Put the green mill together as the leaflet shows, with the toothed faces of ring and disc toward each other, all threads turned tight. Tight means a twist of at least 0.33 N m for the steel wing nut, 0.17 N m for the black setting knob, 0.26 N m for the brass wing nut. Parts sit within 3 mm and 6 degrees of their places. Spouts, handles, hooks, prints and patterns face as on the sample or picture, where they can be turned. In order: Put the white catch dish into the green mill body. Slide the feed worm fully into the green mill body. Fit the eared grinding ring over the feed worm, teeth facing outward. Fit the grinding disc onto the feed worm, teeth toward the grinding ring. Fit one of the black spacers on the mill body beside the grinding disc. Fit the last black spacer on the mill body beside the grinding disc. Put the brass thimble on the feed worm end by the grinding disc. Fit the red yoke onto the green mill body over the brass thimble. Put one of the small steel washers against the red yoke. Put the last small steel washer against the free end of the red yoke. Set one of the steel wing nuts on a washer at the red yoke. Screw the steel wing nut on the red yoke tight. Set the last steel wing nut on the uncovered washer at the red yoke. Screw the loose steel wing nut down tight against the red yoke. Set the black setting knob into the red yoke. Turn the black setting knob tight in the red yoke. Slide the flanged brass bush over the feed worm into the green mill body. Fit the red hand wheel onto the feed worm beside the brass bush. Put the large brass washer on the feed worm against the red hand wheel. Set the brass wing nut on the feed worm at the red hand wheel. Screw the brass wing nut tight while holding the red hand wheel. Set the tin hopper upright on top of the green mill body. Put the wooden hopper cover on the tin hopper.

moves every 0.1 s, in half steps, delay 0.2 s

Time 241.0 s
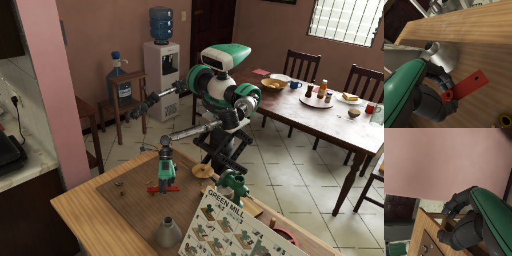C531 R408709625490504401414550510027t515526625i523567625m506568625r490540566l478539559e476707744 L476727489500600500485500599020t515471624i524436625m506435625r490457556l478459550e550662545

B506465526
B504476518
L504500498500500500500 B502488509
L506498498
hold
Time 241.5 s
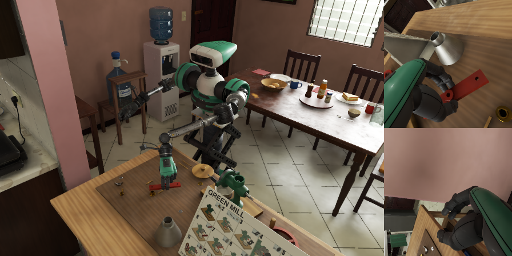C531 R400709623497504400413550504027t515526625i523567625m506568625r490540566l478539559e456707747 L476727492500600500478500597020t515471624i524436625m506435625r490457556l478459550e546662555

hold
hold
hold
L500490502502504496500
L506480502506510490500
